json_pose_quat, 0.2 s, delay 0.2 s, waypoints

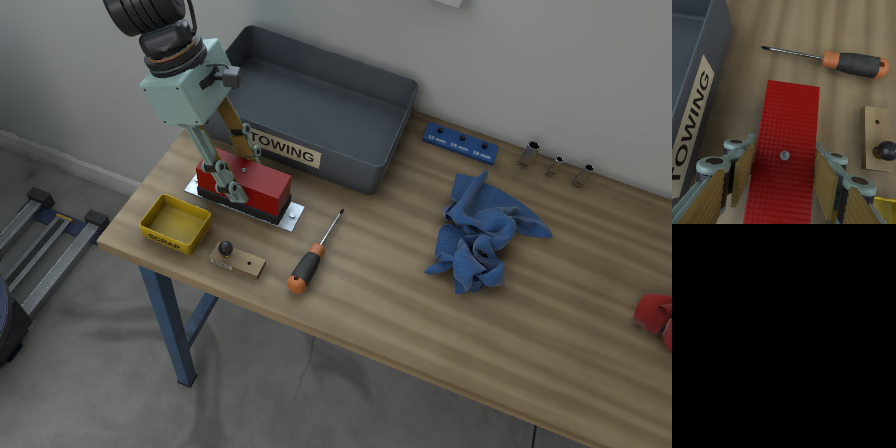R 786 370 66, 42 1 -91, 2 -100 0, 57. Camera 1084 -180 825, -12 57 -81, 92 37 12
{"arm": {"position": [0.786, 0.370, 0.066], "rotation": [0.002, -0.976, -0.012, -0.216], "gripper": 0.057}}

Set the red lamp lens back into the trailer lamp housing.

{"arm": {"position": [0.785, 0.370, 0.063], "rotation": [0.001, -0.976, -0.010, -0.218], "gripper": 0.054}}
